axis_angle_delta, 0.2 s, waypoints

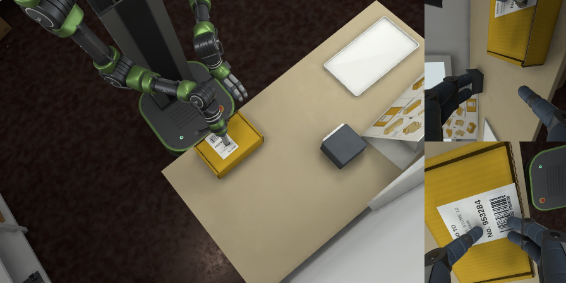R 512 -23 911, 3 -1 -100, -99 13 -3, 34, tips 0 -26 146, 12 25 147, -12 24 146. L 444 117 962, 85 5 -53, -53 -3 -85, 65, tips 0 41 145, 12 -40 147, -12 -41 147. Base. Camera 1005 -177 2334, -33 7 -94, 59 80 -14

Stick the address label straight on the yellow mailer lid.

right position: 0.1 -1.9 0.7; rotation: 0.13 0.29 0.95 0.1; gripper: 3.4; thumb: 0.0 0.0 0.1; index: 0.0 0.0 0.0; middle: 0.0 0.0 0.1
left position: 0.0 0.0 0.0; gripper: 6.5; thumb: 0.0 0.0 0.0; index: 0.0 0.0 0.0; middle: 0.0 0.0 0.0
base: 0.0 0.0 0.0
